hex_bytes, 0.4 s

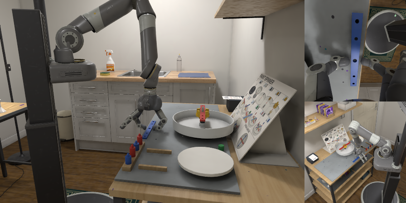R -20 404 1023, -4 100 1, -98 -4 20, 27, tips 0 -26 157, 30 124 157, 0 25 160, -30 125 157. Base. Camera 416, 0 25 97, 100 2 0

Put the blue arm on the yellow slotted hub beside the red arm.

800800800800800800DF480082F8058008008008007C07FC800800800800800800
